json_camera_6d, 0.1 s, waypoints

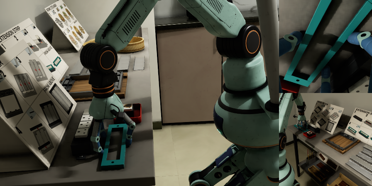R -82 140 988, 9 92 38, -100 8 4, 80, tips 0 -49 147, 41 24 147, -41 24 147. Base. Camera 510, -9 -92 -38
{"arm": {"position": [-0.082, 0.140, 0.988], "rotation": [-0.007, 0.383, -0.924, -0.996, 0.084, 0.043], "gripper": 0.080, "thumb": [0.000, -0.049, 0.147], "index": [0.041, 0.024, 0.147], "middle": [-0.041, 0.024, 0.147]}, "base": [0.000, 0.000, 0.000]}

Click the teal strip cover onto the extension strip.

{"arm": {"position": [-0.082, 0.140, 0.987], "rotation": [-0.001, 0.382, -0.924, -0.996, 0.086, 0.037], "gripper": 0.055, "thumb": [0.000, -0.037, 0.145], "index": [0.027, 0.015, 0.144], "middle": [-0.027, 0.016, 0.144]}, "base": [0.000, 0.001, 0.000]}
